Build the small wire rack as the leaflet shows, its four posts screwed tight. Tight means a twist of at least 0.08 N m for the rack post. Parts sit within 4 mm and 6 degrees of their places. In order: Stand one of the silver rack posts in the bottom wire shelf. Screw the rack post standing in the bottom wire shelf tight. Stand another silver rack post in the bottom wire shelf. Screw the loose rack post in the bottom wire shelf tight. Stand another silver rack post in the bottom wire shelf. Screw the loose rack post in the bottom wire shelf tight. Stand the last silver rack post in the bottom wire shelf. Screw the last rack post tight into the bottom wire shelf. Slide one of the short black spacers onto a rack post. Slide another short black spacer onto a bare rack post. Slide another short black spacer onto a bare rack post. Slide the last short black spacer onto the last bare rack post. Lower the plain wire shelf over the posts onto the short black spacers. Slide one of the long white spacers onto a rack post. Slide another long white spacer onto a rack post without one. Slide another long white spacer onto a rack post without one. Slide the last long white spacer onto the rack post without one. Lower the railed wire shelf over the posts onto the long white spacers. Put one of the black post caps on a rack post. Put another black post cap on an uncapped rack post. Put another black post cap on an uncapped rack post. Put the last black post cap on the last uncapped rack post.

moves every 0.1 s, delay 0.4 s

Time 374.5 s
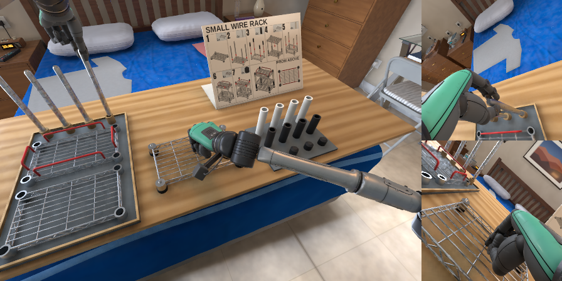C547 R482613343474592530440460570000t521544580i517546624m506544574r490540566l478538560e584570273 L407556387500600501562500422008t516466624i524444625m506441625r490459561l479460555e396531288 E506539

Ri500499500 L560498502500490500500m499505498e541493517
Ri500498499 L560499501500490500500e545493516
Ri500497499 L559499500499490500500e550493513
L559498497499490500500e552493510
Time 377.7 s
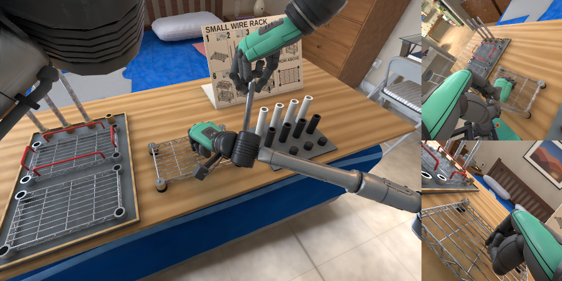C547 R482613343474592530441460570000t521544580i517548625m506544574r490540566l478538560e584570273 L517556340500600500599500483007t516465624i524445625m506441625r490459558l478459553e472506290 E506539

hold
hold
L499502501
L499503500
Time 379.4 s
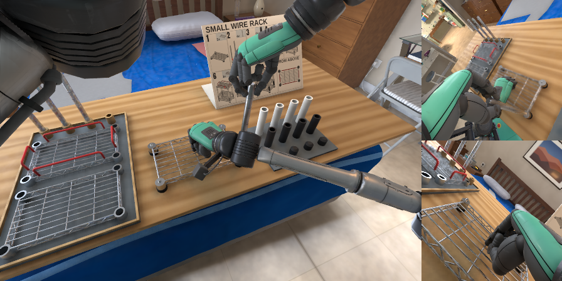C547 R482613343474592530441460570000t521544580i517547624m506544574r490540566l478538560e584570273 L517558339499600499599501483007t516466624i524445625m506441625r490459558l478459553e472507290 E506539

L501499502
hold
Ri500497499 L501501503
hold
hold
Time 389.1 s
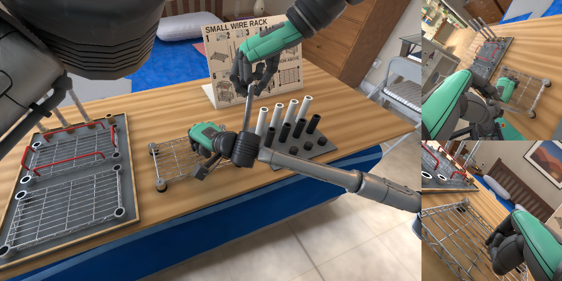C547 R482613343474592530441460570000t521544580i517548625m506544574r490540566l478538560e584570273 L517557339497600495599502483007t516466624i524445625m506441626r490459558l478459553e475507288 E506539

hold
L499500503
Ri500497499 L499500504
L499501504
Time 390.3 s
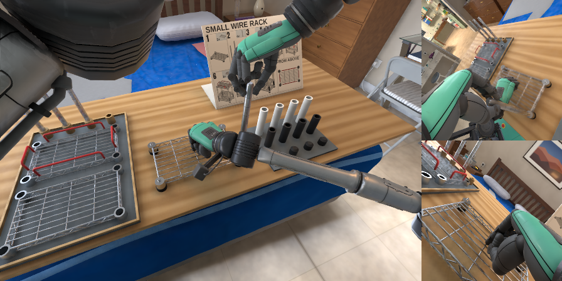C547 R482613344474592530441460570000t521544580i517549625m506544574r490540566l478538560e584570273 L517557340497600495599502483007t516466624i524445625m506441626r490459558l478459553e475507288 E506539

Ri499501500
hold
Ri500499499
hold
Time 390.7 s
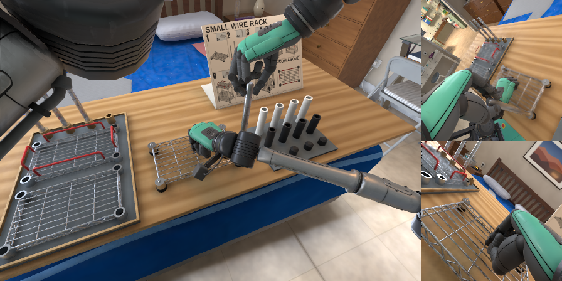C547 R482613343474592530441460570000t521544580i517548625m506544574r490540566l478538560e584570273 L517557340497600495599502483007t516466624i524445625m506441626r490459558l478459553e475507288 E506539

hold
Ri499500499 L499500503
hold
Ri499501500 L499501503
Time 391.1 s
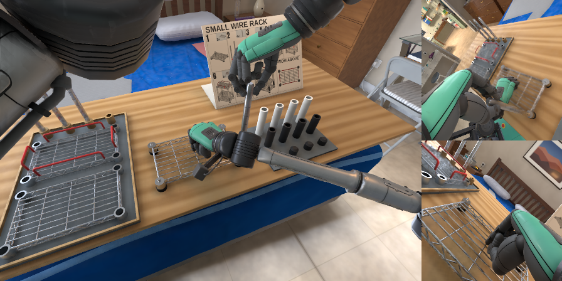C547 R482613343474592530441460570000t521544580i517549625m506544574r490540566l478538560e584570273 L517557339497600495599502483007t516466624i524445625m506441626r490459558l478459553e475507288 E506539

L499501503
Ri499502500
hold
hold
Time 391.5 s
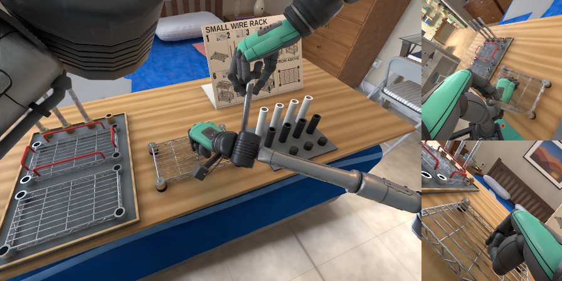C547 R482613343474592530441460570000t521544580i517549625m506544574r490540566l478538560e584570273 L516557340497600495599502483007t516466624i524445625m506441626r490459558l478459553e475507288 E506539

Ri499502500
L500501502
Ri499502500 L500502502
L500504502
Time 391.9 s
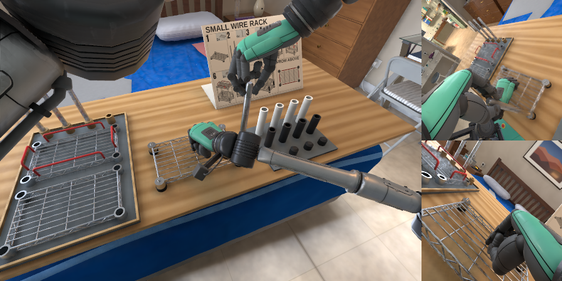C547 R482613343474592530441460570000t521544580i517549625m506544574r490540566l478538560e584570273 L516557340497600495599502483007t516466624i524445625m506441626r490459558l478459553e475507289 E506539

Ri499502500 L499504502
L499504502
L500504502
L499500502
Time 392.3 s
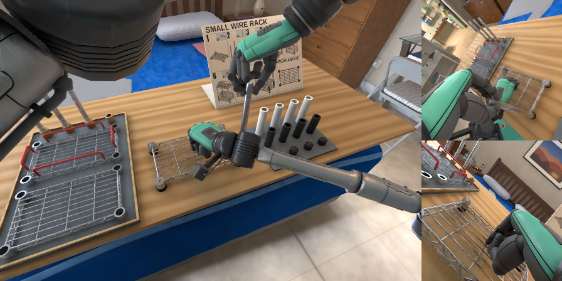C547 R482613343474592530441460570000t521544580i517550625m506544574r490540566l478538560e584570273 L516557340497600495599502483007t516466624i524445625m506441626r490459558l478459553e475507289 E506539

hold
hold
hold
hold
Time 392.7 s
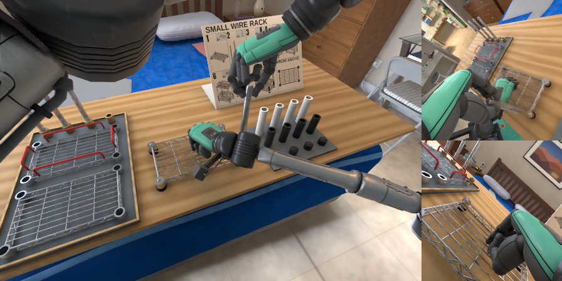C547 R482613343474592530441460570000t521544580i517551625m506544574r490540566l478538560e584570273 L516559340497600495599502483007t515466625i524445625m506441626r490459558l478459553e475508289 E506539

R502515500i499500499
Lt499491498m500507497r500499499
L499500501503500499500t500490497m500507496l501500499
L499500499505501497500r500499498
L499500499504504497500i499502499m499507496l500499498e484492505
Ri499499499 L499500500501510498500
L500500501499518500500e481498507
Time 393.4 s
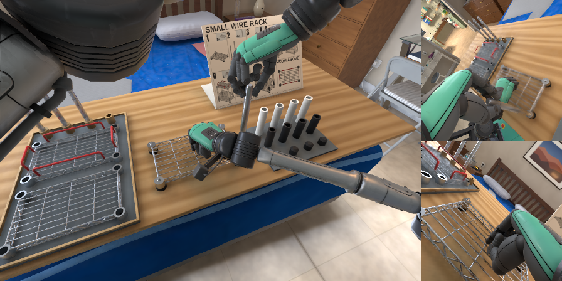C547 R482613343474592530441460570000t521544580i517552626m506544574r490540566l478538560e584570273 L516558340497600495599502483007t515466625i524445625m507441626r490458558l478459553e475508289 E506539

L500500502499527500500e472499510
L500500502500536499500e463502514
Ri500499499 L499500502500542499500
L499500502500545499500e458490505
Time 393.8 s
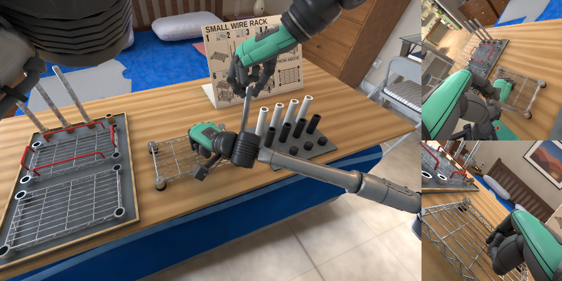C547 R482613343474592530441460570000t521544580i517551625m506544574r490540566l478538560e584570273 L516558339500600500597500477007t516465625i524445625m506441625r490457556l478458551e469504290 E506539

L499500502500546500500t498491497r500499499
L499500502500546500500
L499500502499545499500
R502516501 L499500502499545499500
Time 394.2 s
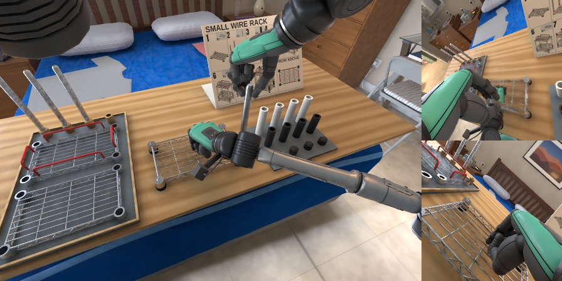C547 R482613343474592530441460570000t521544580i517551625m506544574r490540566l478538560e584570273 L516558339499600500577500436007t517465625i524445625m506442625r490457556l478458551e456504295 E506539

L499500502499546499500
L499500502500546499500t497490497
L499500502500546499500
L499500503499545499500e470517498
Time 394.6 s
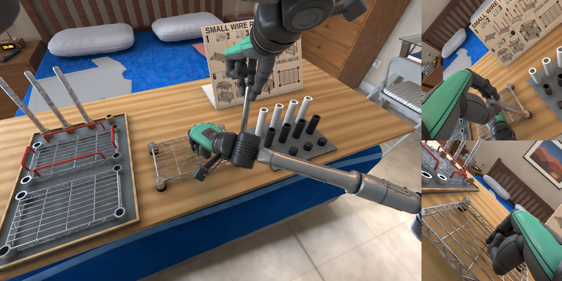C547 R481613344474592530441460570000t521544580i517551625m506544574r490540566l478538560e583571273 L516559339499600500523501403007t517466625i524445625m506442625r490457556l478458551e439503296 E506539

L499500503499545499500
L499500503499546499500
L499500504499546499500
R502516500 L499500504499546499500t496491497
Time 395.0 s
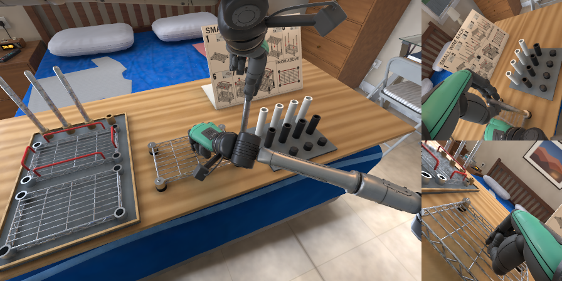C547 R482613344474592530441460570000t521544580i517550625m506544574r490540566l478538560e584570273 L517559339499600501459501409007t517466624i524445625m506442625r490457556l478458551e423509296 E506539

L499500504499546499500e511524508
L499500503499546500500e521519509
L499500503499546500500
Ri499501500 L500500503498546499500
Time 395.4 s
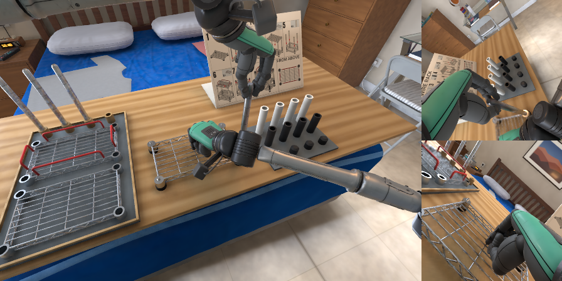C547 R482612343474592530441460570000t521544580i517550625m506544574r490540566l478538560e584570273 L516558339499600501413500451007t517465624i524445625m506442625r490457556l478458551e416517297 E506539

L500500503498545499500
L500500502498540500500e543498504
L500500501498531500500
L501500501499518500500
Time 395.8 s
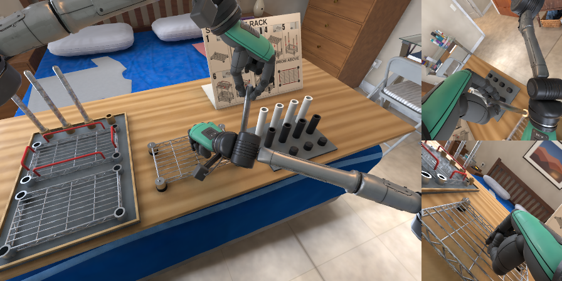C547 R482613344474592530441460570000t521544580i517550625m506544574r490540566l478538560e584570273 L516559339500600502401499513007t515465624i524444625m506441625r490457556l478458551e423526301 E506539

hold
hold
Li499503500
L500500502499498500500t499496499i500501500m500503499
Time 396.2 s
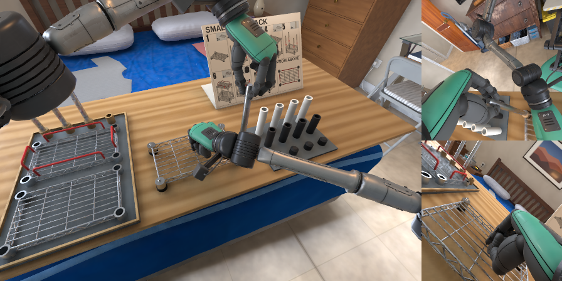C547 R481613343474592530441460570000t521544580i517550625m506544574r490540566l478538560e584570273 L516559339501600501422500563007t515465624i524444625m506441625r490457556l478458551e439527303 E506539

L500500502499495500500t500501500i500500499m500499500
Ri499501500 L500501502500487500500i500499500e484497500
L500501502500478500500t500501500i500498500m500498500
L499501502500463500500t500501500i500497500m500498500
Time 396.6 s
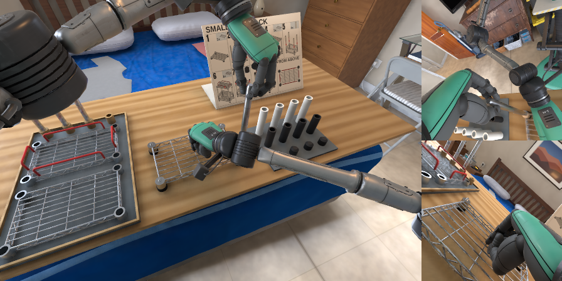C547 R482613344474592530441460570000t521544580i517550625m506544574r490540566l478538560e584570273 L516559339501600501426500567007t515466624i524445625m506442625r490457556l478458551e441527303 E506539

L499501502500451500500t500503500i500496500m500497500e452492492
L500501501500445500500t500507499i500491500m500493500r500501502l500501501
Ri499501500 L500501501500444500500t500505499i500492500m500494500r500502506l501503503
L501500501500446499500t500503500i500494500r500502504l501502506e478470487
